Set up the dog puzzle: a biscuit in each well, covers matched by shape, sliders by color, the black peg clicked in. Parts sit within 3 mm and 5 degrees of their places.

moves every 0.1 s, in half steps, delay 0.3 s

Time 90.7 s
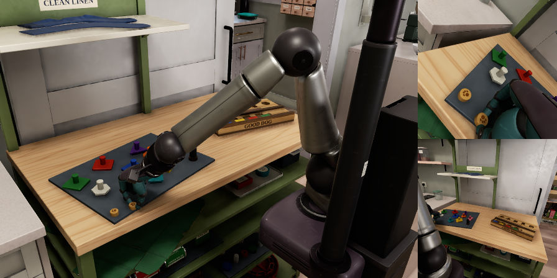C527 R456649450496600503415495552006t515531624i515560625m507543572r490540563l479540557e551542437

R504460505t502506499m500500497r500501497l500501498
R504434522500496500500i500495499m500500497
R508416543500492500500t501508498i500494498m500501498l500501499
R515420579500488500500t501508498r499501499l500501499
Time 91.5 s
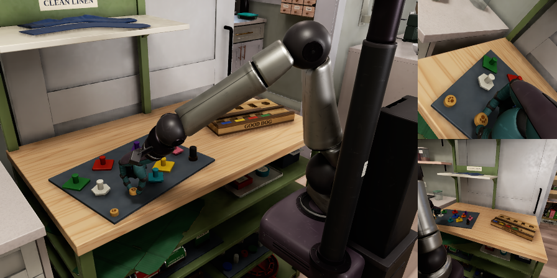C527 R456638456496600503413495550008t516530624i515562625m507544564r490541558l478541552e558538443

R535496654501482502500i501494498
R541496655501482502500t500505499i500495499m500500501l501500501
R545496656502482501500t500505499i500496499r500500501
R551498654502482501500t500504499m500500502l500499502
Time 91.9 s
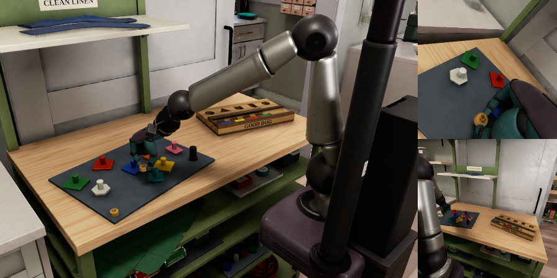C527 R460633477496600501409496542008t516530624i515562626m507544564r490542557l478541552e563537453

R556498650501482502500r500499502
R562498649500482500500t500503499i500496499m500500502
R568498647500482500500l501500501
R573496643500480500500t500504499r500500501
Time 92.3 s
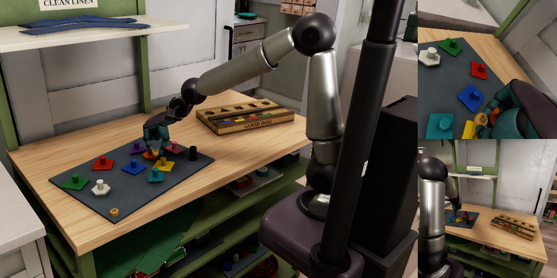C527 R466633498495600501406495534008t516530624i515562626m507544565r490542558l479541552e566537465

R580496639501480502500
R585498635501482502500
R593498631501482502500
R597498626500482500500
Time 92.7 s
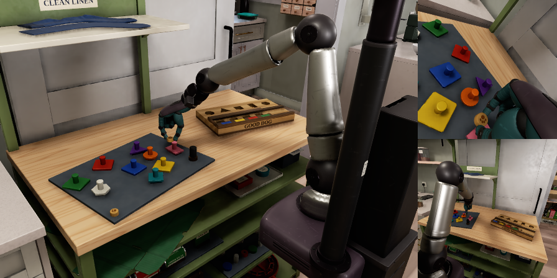C527 R475633521496600501403496525009t516529624i515562626m507544567r490541560l478540554e572540479

R602500622500482500500
R606500619500482500500
R609500616500482500500
R612500611500482500500
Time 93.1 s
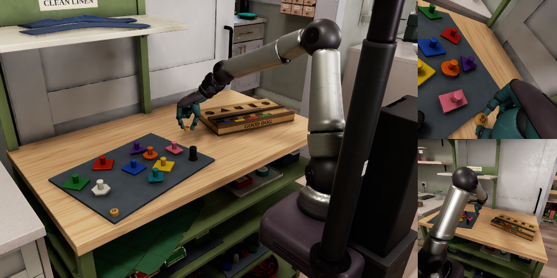C527 R487633542495600500401495515009t516529624i515562626m507544567r490542560l479541554e580545491

R615498608500482500500
R618500605502482499500
R619500601502484499500
R613506594500488500500
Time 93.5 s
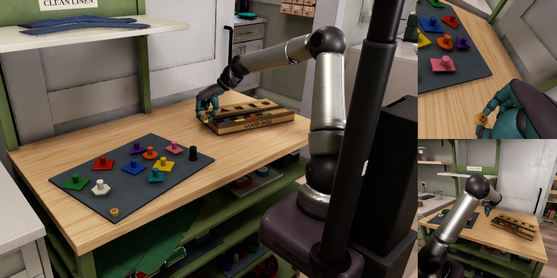C527 R506633563495600499400495504009t516529624i515562626m507544567r490542560l479541554e587551501

R601510583500490500500
R576520561
R551524539
R526520517
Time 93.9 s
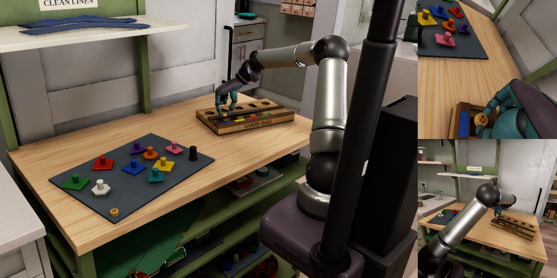C527 R522633577495600500400495496009t516529624i515562626m507544567r490542560l479541554e594559509

R512512507
hold
hold
hold
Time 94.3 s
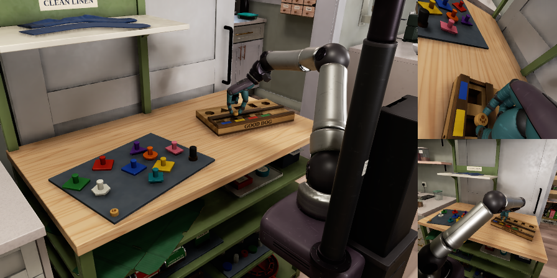C527 R534636587495600499400495492009t515529624i515562626m507544567r490542560l479541554e597565514

hold
hold
hold
R496498495
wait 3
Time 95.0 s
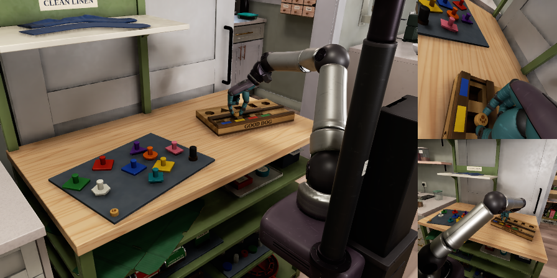C527 R534637588495600499400495492009t515529624i515562626m507544567r490542560l479541554e597565515

hold
R499508498t501505499i501495499
R499518498
R499526498
R500526500t500504499i500497499
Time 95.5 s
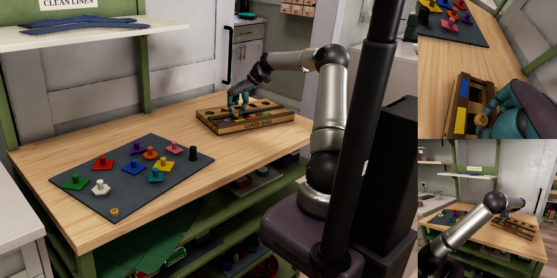C527 R534637587495600499400495492009t516529624i515562626m507544567r490542560l479541554e597565515

R502520499t500501500i500499500
Rt500499500i500501500
Rt500497500i500503500
Rt500497500
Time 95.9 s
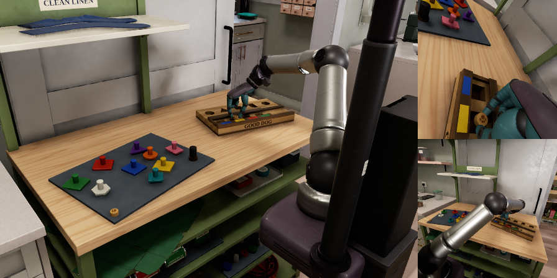C527 R534641587495600499400495492009t516530624i515562626m507544567r490542560l479541554e597566515

hold
Rt499500500i500502500m500500502r500500502l500500502
Rm500501503l500498503
Rm499501503r500500502
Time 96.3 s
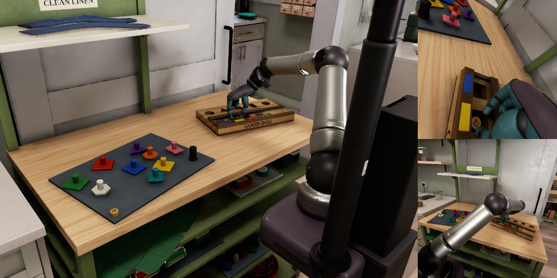C527 R534642588495600499400495492013t516527624i515565626m507544567r490542560l479541554e597567516

R499496498t500498500i499503500m499500502r500500502l501499503
R499482496m500500502r500500502
R498464492m500500502r500500502
R486446473m500500502l500500501
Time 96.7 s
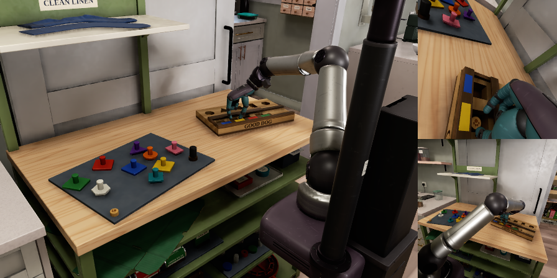C527 R534642587495600499400495492014t515527624i515567626m506545570r490541563l478539557e597567516

R470440446r500499501
R450450415
R435466390m500499501r500499501
R426482376
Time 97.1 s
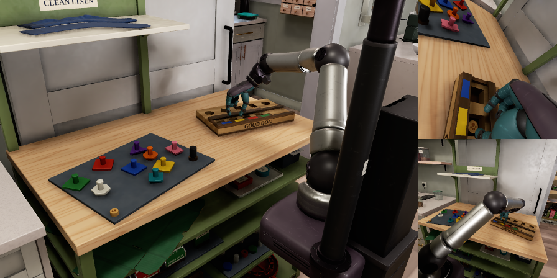C527 R533637586495600499400495492017t515525624i515569626m506545572r490541565l479539559e597565514

R422492369m500499501
R421496367
R421498367
R421498367
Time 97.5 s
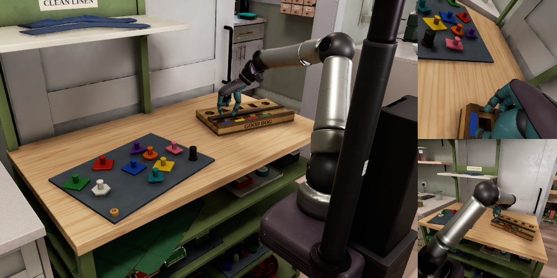C527 R523632570495600499400495492017t515525624i515569626m506544574r490540566l479539559e595555505

R422500369
R422500369
R422500369
R422498369
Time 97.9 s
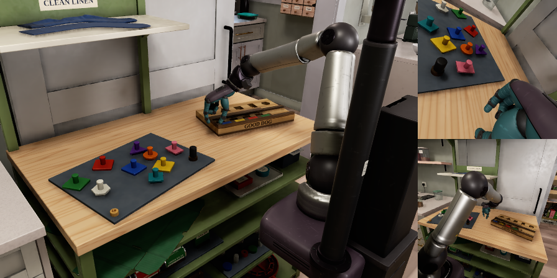C527 R512632552495600499400495493017t515525624i515569626m506543574r490540566l479539559e592547494

R424498368
R424498368
R424498368
R422498369
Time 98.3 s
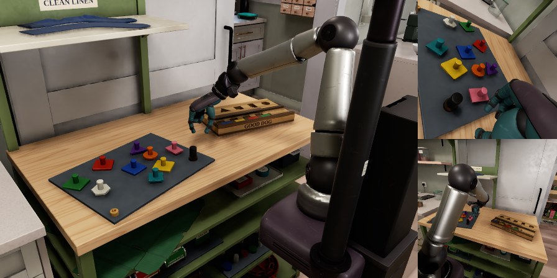C527 R499632532495600499400495492017t515525624i515569626m506543574r490540566l479539559e588542485

R422498369
R424498368
R424498368
R424498368
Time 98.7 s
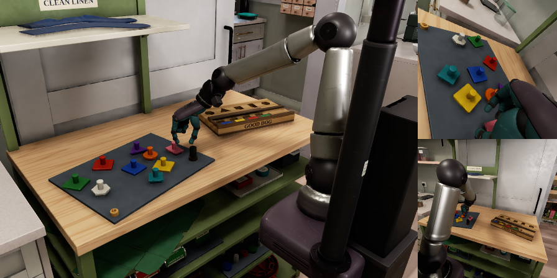C527 R485632509495600499400495492017t515525624i515569626m506543574r490540566l479539559e583539477

R422498369
R422498369
R422498369
R424498368
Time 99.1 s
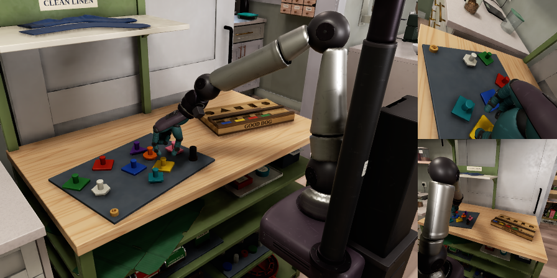C527 R474632491495600499400495492017t515525624i515569626m506543574r490540566l479539559e577538472

R424498368
R424502368
R426508369
R434524382
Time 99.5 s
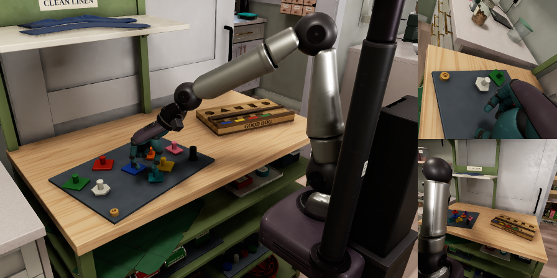C527 R460632468495600499400495492017t515525624i515569626m506543574r490540566l479539559e568538468

R446540401
R464550433
R481548462
R493534483
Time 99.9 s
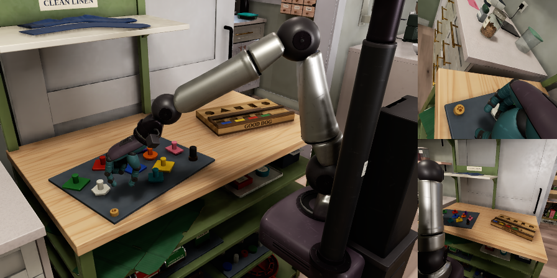C527 R450633451495600499400495492017t515525624i515569626m506543574r490540566l479539559e557539461

R500518494
hold
hold
hold
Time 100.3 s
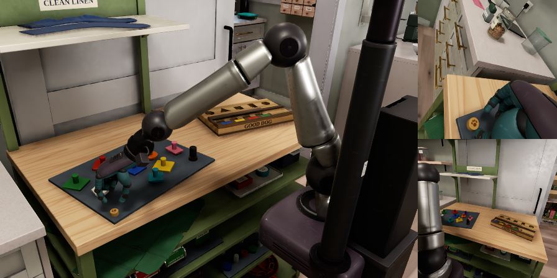C527 R445641442495600499400495492017t515525624i515569626m506543574r490540566l479539559e549542457

hold
hold
R505498503
hold
R505498503
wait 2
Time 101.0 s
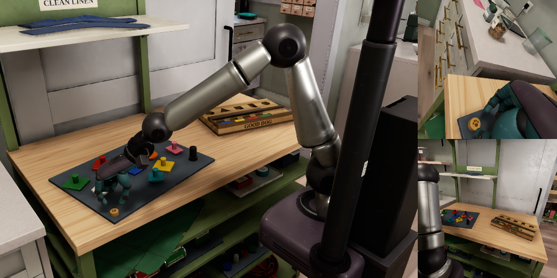C527 R445642442495600499400495492017t515525624i515569626m506543574r490540566l479539559e548542457

R502510499
R502522499
R502534499
R502534499
R502528499
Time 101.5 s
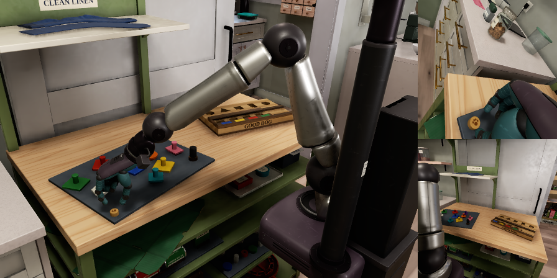C527 R445642443495600499400495492017t515525624i515569626m506543574r490540566l479539559e548542457

R504520499t500505500i500493499
R504514499
Ri501494500
R502504501t500503499i500497499
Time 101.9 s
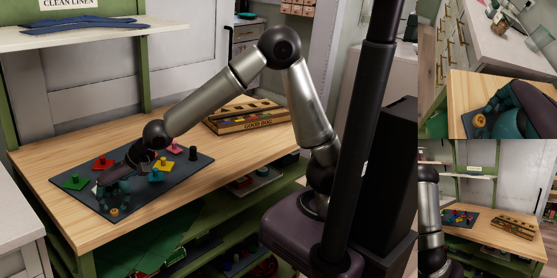C527 R445646443495600499400495492017t515525624i515569626m506543574r490540566l479539559e545544457

Rt502516495i503484495m500500498r500500498l500501498
Rt503528489i505473488m500500497r500500497l501500497
Rt503530488i505471487m500500497r500500497l501500497
Rm500500497r500500497l501501497
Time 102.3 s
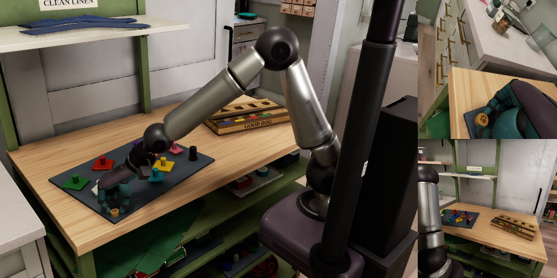C527 R445649442495600499400495492009t515529624i515563625m506543574r490540566l479539559e544544456

Rt503527489i505474488m500500497r500500497l501500497
Rt503524491i503476490m500500497r500500497l500500498
Rt502521493i503480492m500500497r500500497l500500498
R504496499t502516495i502483494m500500497l500501498
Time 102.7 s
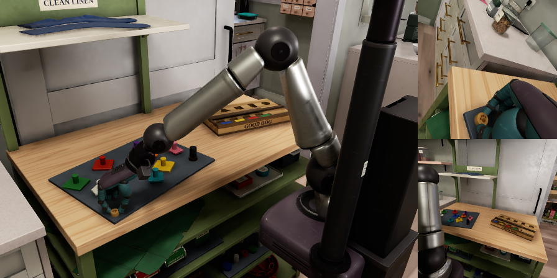C527 R445649443495600499400495492006t515532624i516561625m506543571r490540563l479539556e544544457

R504482499t503515495i499484494m500500497r500501498
R505462503t503514496i500486495m500500497r500501498l500501499
R511434516t503513496i501487496m500501498l500501499
R520416534t502513496m500501498r499501499
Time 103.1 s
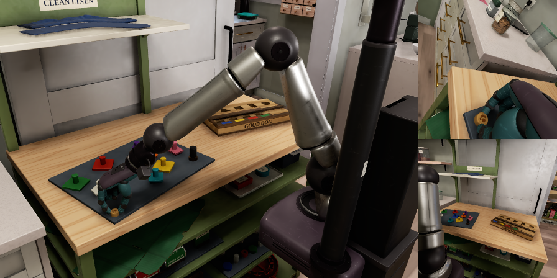C527 R445649443495600499400495492006t514531624i517561625m506544566r490540559l479540553e544544456

R537418564m500501499r499501499l500501499
R552432593t500513496
R565458616r500501499
R572478627
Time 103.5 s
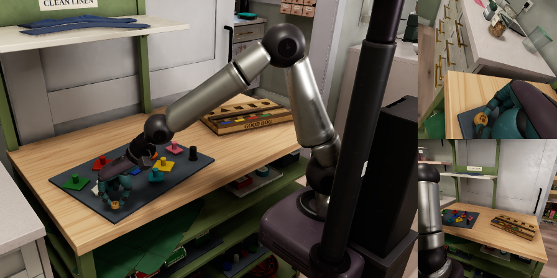C527 R446641444495600499400495492007t517531624i516562625m507544563r490541557l479541552e549542458

R575490630
R576496632
R577498634
R575498634
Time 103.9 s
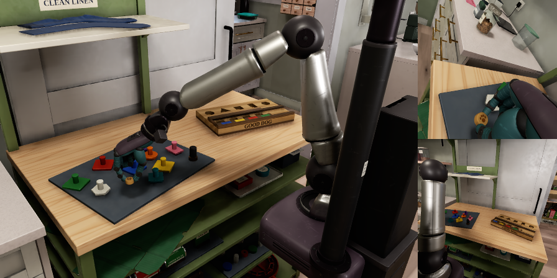C527 R454633460495600499400495492007t516531624i516562625m507545563r490542556l478542551e561539465

R577498634
R575498634
R577498636
R577498636
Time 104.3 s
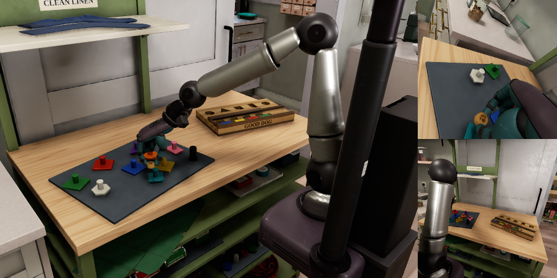C527 R466633481495600499400495492007t516531624i516562625m507545563r490542556l478542551e571538473

R577498634
R577500634
R576500632
R577500634
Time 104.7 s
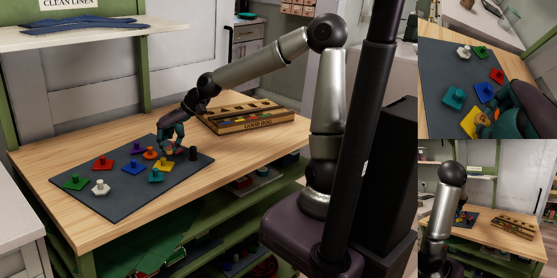C527 R477633502495600499400495492007t516531624i516562625m507545563r490542556l478542551e579540480

R576498632
R576498632
R576498632
R577500634
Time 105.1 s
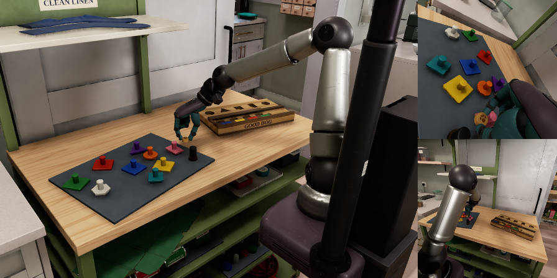C527 R489633523495600499400495492007t516531624i516562625m507545563r490542556l478542551e586543487

R574500633
R574500633
R574500633
R574500631
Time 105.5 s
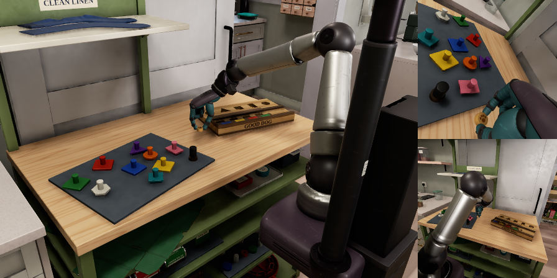C527 R500633544495600499400495492007t516531624i516562625m507545563r490542556l478542551e591548495

R571504621
R562510607
R546520580
R530526552
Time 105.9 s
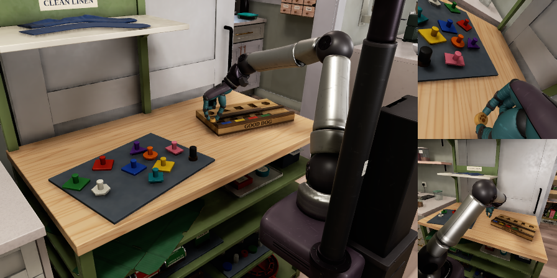C527 R510633562495600499400495492007t516531624i516562625m507545563r490542556l478542551e594555505

R516522525
hold
hold
hold
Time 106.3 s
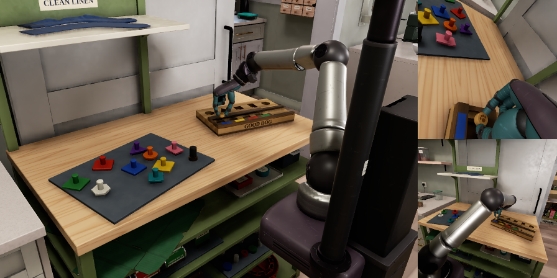C527 R520635579495600499400495492007t516531624i516562625m507545563r490542556l478542551e595563513

hold
hold
R499498498
R497498497
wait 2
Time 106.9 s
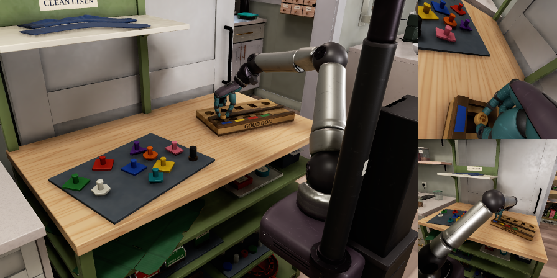C527 R521637581495600499400495492007t516531624i516562625m507545563r490542556l478542551e595564514

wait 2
R499510498
R499520498
R499528498
R499526498t499509498i501489497
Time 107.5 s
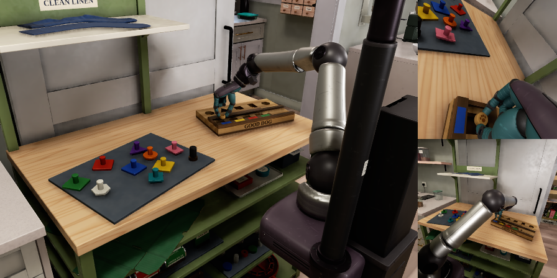C527 R520637580495600499400495492007t516531624i516562625m507545563r490542556l478542551e595564514

R499520498t500503499i501496499
Rt500499500i500501500
Rt501498500i500503500
R501500498
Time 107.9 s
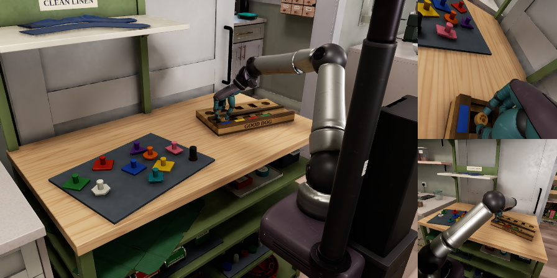C527 R520641580495600499400495492007t516531624i516562625m507545563r490542556l478542551e595565515

hold
Ri500501500m500500502r500499501l500499501
Rt499499500i499502500m500499506r500497503
Rr500499506l501498505
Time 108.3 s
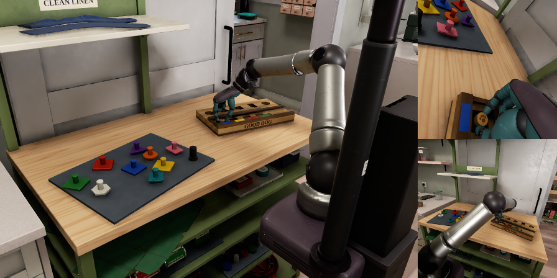C527 R520642580495600499400495492011t516529624i516564625m507545563r490542556l478542551e595566515

R501496498t499499500m500498505r500499505l501499504
R501486498m500498504
R501472498r500500502l500500502
R499462498m500500502r500500502
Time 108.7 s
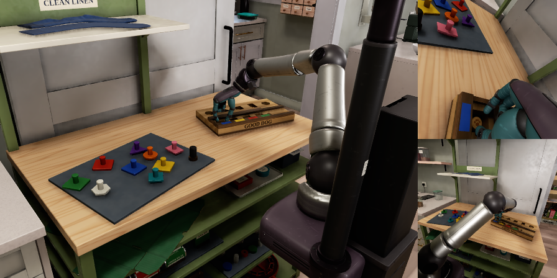C527 R520642580495600499400495492012t516528624i515566625m507544567r490540558l478541552e595566515

R499460498m500501502r500500502l500500502
R499470498r500500502l500500502
Rr500500502
Rm499501501
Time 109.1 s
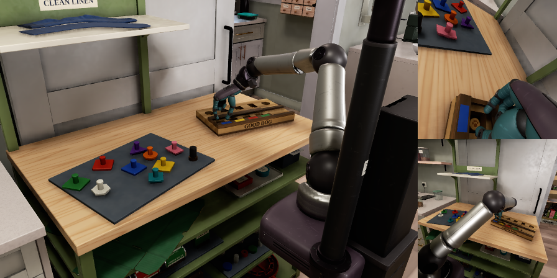C527 R520639580495600499400495492012t515528624i515567625m507542571r490540563l478540557e595565514

Rm499501501l501500501
Rm500501501
Rl500499501
Rt500499500
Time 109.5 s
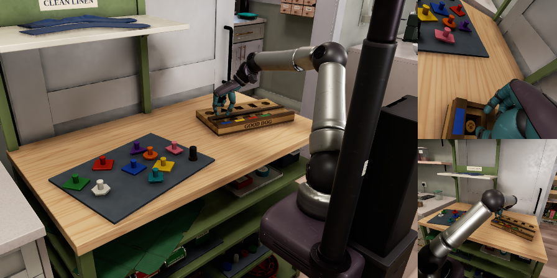C527 R520636580495600499400495492012t515528624i515567625m506543573r490540566l478540559e594564514

Rt499495501i500506501m499500504
Rt499484502i500518502m499504521
Rt500471501i505530501m498525543
Rt500468498i506529498m499549545
Rt501476497i508520497m500556527
Rm502539507
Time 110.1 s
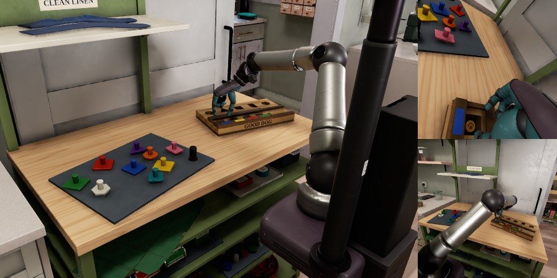C527 R520636580495600499400495492030t514517626i515580627m506544589r490540566l478539560e594564514

Rm502518499
hold
R499498496t500505502i500492502m500494500
R495488489t500516501i500484501m500488500
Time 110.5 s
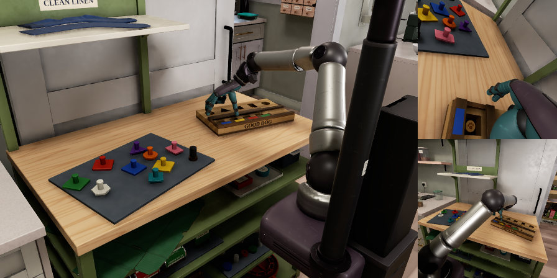C527 R520636580495600499400495492096t515488623i523605624m506603626r490540566l478539560e594564514

R485478477500502500500t500511501i500485501m500488500
R465474452500504500500t500510500i500490500m500488500
R443478427500508500500t500505500i500489500m500488500
R426484403500512500500i500489500m500488500
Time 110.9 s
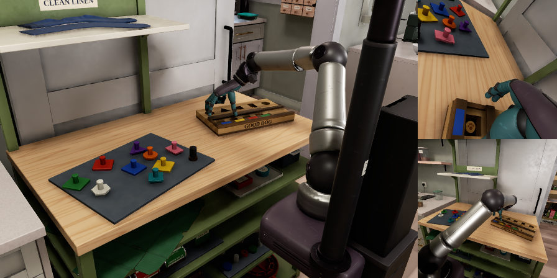C527 R520635580495600499400495492084t515496624i524593626m506597625r490540566l478539560e594563513

R413492388500516500500t500503498i500489500m500488500
R408496379500518500500t500510500i500488500m500488500
R405498376500518500500t500512500i500494500m500489500
R405498376500518500500t500512500i500494500m500495500
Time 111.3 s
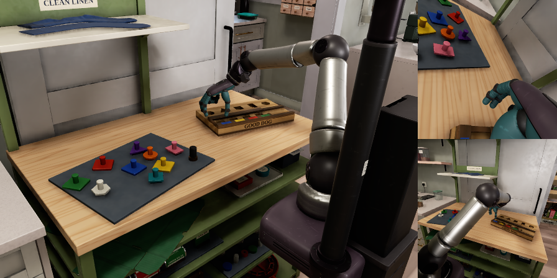C527 R513632571495600499400495496064t515504625i524581626m506583625r490540566l478539560e593557508

R405498376500520500500t500511500m500497500
R405498376500520500500t500502499i500496499m500497499
R405498376500520500500t501515497i499491498m500490497r500501498l501501498
R405498376500518500500t500504499i500498499m500498499r500501500l501500500
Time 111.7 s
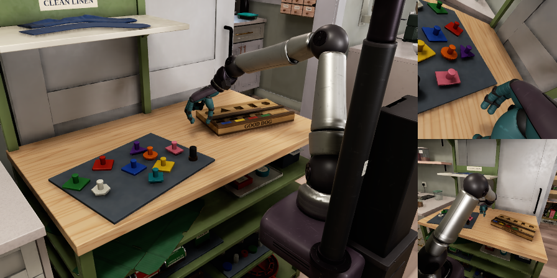C527 R496632550495600500400495507038t515517624i524570626m506570625r490540566l478539560e587549498

R405498376502518499500t501516497i499494499m500495499r500500498l500500498
R405498376502518499500t499497502i501505501m500505502r500500501l500500501
R405498376500518500500t499496502
R405498376500518500500
